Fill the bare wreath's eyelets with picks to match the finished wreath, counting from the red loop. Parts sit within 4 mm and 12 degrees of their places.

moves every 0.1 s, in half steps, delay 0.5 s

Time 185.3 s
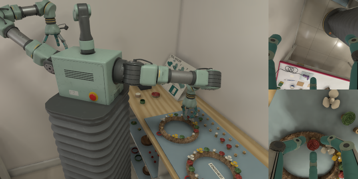C528 R589693512500600500547500412038t500473647i523513647m477514647e589596451 L373585550500600500594500466142t500582647i571459647m429459647e323535501

R569504549500512500500i501501501m499501501
R560516541500512500500
R547524532502512499500
R530528519501512497500
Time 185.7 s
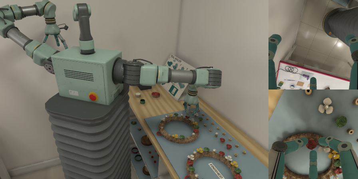C528 R593688514500600500545500411028t500478646i519511646m481511646e589595453 L373585550500600500594500466142t500582647i571459647m429459647e323535501

R517524509501510497500
R507516503501508497500
R500508500502506499500
hold
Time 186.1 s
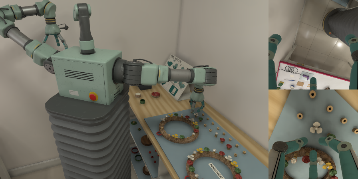C528 R606690524499600500537500407029t500477647i519511647m480511647e587599465 L373585550500600500594500466142t500582647i571459647m429459647e323535501

hold
R499498498500500500500
hold
hold
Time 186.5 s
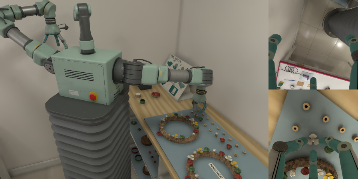C528 R609694526500600500532500405029t500477647i519511647m480511647e586601468 L373585550500600500594500466142t500582647i571459647m429459647e323535501

R499510498
R499524498
R499528498
R499520498
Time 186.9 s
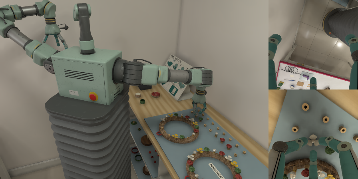C528 R609695526500600500531500405029t500477647i519511647m480511647e586602468 L373585550500600500594500466142t500582647i571459647m429459647e323535501

hold
hold
R499498498
Rt500502499i498499499m502499499
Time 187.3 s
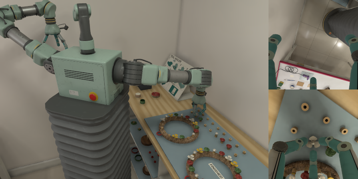C528 R609698526500600500531500405029t500477647i519511647m480511647e585604469 L373585550500600500594500466142t500582647i571459647m429459647e323535501

Rt500506498i494496497m506496497
Rt500504500i497498500m503498500
Rt500501499i498499499m502499499
Rt500503498i495497498m505497498
hold
R498490497t500504499i495497498
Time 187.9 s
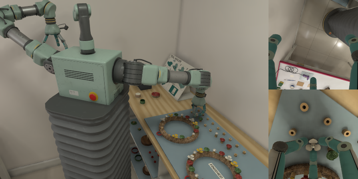C528 R609700526500600500531500405025t500479646i518510646m482510646e585605470 L373585550500600500594500466142t500582647i571459647m429459647e323535501

R498478497
R499464498
R497454499
R495448491
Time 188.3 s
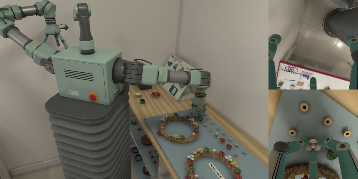C528 R609700526500600500531500405020t500482645i515509645m484509645e585605470 L373585550500600500594500466142t500582647i571459647m429459647e323535501

R489444478
R480448459
R468456435
R457472414
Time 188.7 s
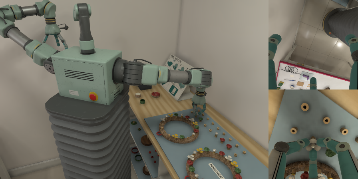C528 R609696526500600500531500405020t500482646i515508645m485509645e585603469 L373585550500600500594500466142t500582647i571459647m429459647e323535501

R452486401
R450494397
R450496397
R450498397
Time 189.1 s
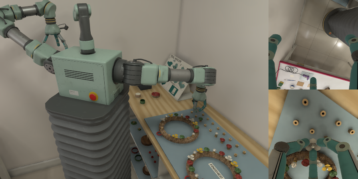C528 R606686520500600500531500405020t500482646i515508645m485509645e589596459 L373585550500600500594500466142t500582647i571459647m429459647e323535501

R450498397
R450498397
R450498397
R450498397
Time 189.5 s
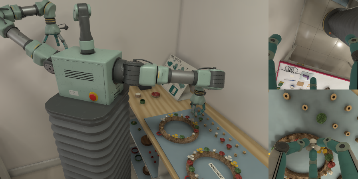C528 R598685503501600501531500405020t500482646i515508645m485509645e590593441 L373585550500600500594500466142t500582647i571459647m429459647e323535501

R449498400e473484416
R455498410e473488425
R462502425e474492438
R471504445e481494458
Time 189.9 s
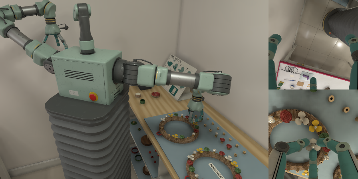C528 R591685487501600500531500405020t500482646i515508645m485509645e589591428 L373585550500600500594500466142t500582647i571459647m429459647e323535501

R479510461
R489512478
R495510489
hold
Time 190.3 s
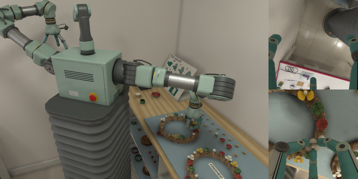C528 R582685469501600501531500405020t500482646i515508645m485509645e583587410 L373585550500600500594500466142t500582647i571459647m429459647e323535501

hold
hold
R499506498
R499514498
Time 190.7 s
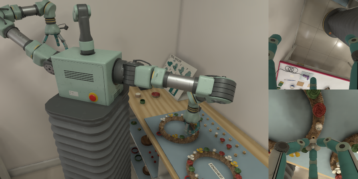C528 R579687464500600500531500405020t500482646i515508645m485509645e582587407 L373585550500600500594500466142t500582647i571459647m429459647e323535501

R499520498
R499518498
R499514498
R499510498
hold
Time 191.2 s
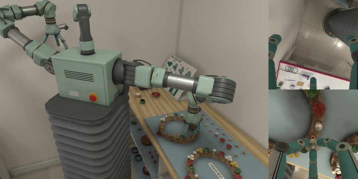C528 R579688464500600500531500405020t500482646i515508645m485509645e582587408 L373585550500600500594500466142t500582647i571459647m429459647e323535501

hold
hold
R499504498
R497510499
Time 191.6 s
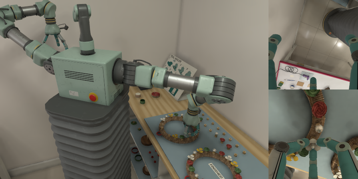C528 R579691464500600500531500405020t500482646i515508645m485509645e583588410 L373585550500600500594500466142t500582647i571459647m429459647e323535501

R497512499
R499510498i496498499m503499499
R499504498t500501500i499499500m501500500
Rt500499500i501500500m499500500
Rt500498500i502501500m498501500
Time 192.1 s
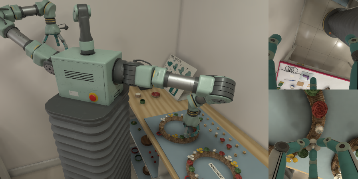C528 R579692464500600500531500405020t500482646i515508645m485509645e583588410 L373585550500600500594500466142t500582647i571459647m429459647e323535501

hold
hold
R499496498t500499500i501501500
R499488498t500498500i501501500m499501500
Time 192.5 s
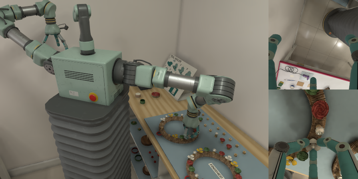C528 R579695464500600500531500405020t500482646i515509646m484509645e584589412 L373585550500600500594500466142t500582647i571459647m429459647e323535501

R500476500m499501501
R510466501500506500500t500499501
R526460505500510500500i501501501
R555470509500518500500
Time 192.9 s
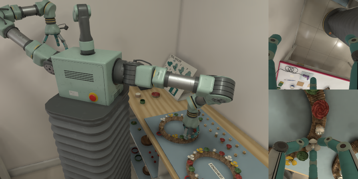C528 R579695464500600500531500405024t500480646i517509646m483510645e584589412 L373585550500600500594500466142t500582647i571459647m429459647e323535501

R580482517500522500500
R601492523500524500500
R611496524500524500500
R615496524500524500500
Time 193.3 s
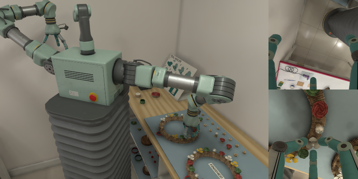C528 R580692464500600500530500405027t500478646i518510646m482511646e583588410 L373585550500600500594500466142t500582647i571459647m429459647e323535501

R614498522500524500500
R609498523501524497500
R602504522501526497500
R584512519501526497500
